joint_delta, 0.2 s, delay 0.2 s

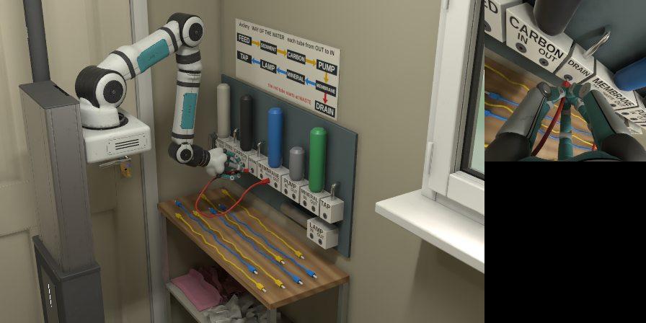R joints -15 64 127 16 -74 111, 572 68 1016, 89 -3 -45, -17 -95 -27, 3, tips 0 -7 144, 7 -1 143, 4 8 145, -6 11 147, -10 -7 146. Torso joints 945. Base. Camera -578 -1834 1956, 48 79 -38, 85 -52 -1

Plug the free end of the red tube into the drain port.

R503499493498508497516t500518487i476506481m484475477r518473475l529515475 B500500500
